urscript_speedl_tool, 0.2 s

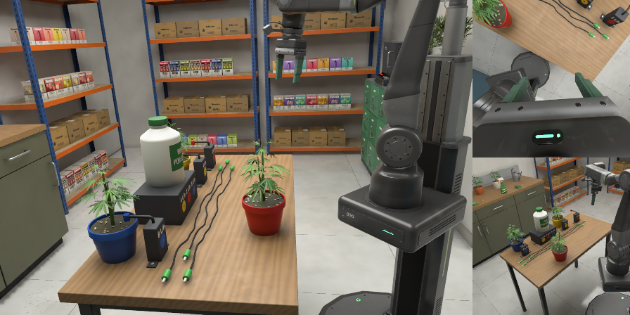R 162 132 1179, -12 99 -3, -43 -3 90, 95. Base. Camera 513, -2 32 95, 100 5 0

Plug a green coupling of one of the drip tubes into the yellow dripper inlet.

speedl(in_tool([0.206, 0.073, 0.164, -0.22, 0.70, 0.91]), a=5)
rq_move(101)
set_base([0.000, 0.000, 0.00])
